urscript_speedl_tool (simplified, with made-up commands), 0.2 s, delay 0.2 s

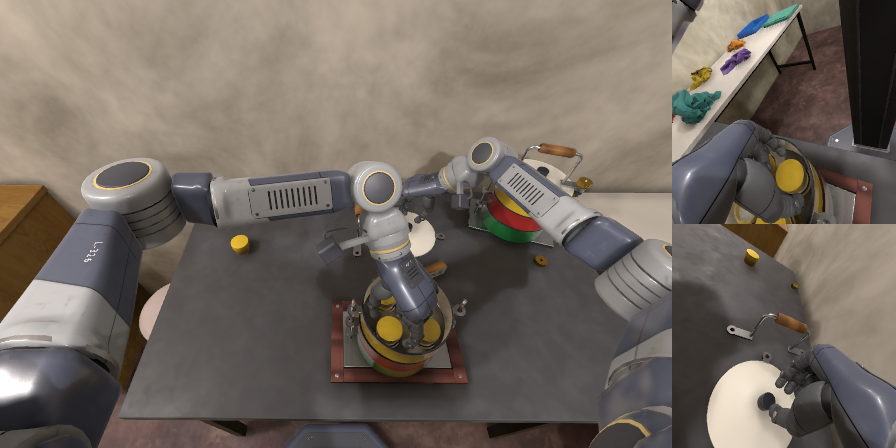R 185 568 499, -1 100 0, -90 -1 44, 20, tips 15 29 124, 21 64 126, 4 64 125, -12 65 122, -27 66 109. L 90 486 189, -13 98 -12, -69 0 72, 34, tips 15 -13 124, 15 -80 126, 7 -44 69, -10 -40 61, -22 -40 55. Base. Head 0 50. Camera 1417, 0 77 64, 100 0 0

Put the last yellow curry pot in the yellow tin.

right: speedl(in_tool([0.000, 0.000, 0.000, 0.00, 0.00, 0.00]), a=5)
right: rq_move(201)
right: set_thumb([0.000, 0.000, 0.000])
right: set_index([0.000, 0.000, 0.000])
right: set_middle([0.000, 0.000, 0.000])
right: set_ring([0.000, 0.000, 0.000])
right: set_little([0.000, 0.000, 0.000])
left: speedl(in_tool([-0.050, 0.183, -0.076, 0.01, -0.14, -0.54]), a=5)
left: rq_move(162)
left: set_thumb([0.000, 0.000, 0.000])
left: set_index([0.000, 0.000, 0.000])
left: set_middle([0.000, 0.000, 0.000])
left: set_ring([0.001, 0.001, 0.007])
left: set_little([0.000, 0.000, 0.000])
set_base([0.000, 0.000, 0.00])
set_head([0.00, 0.00])
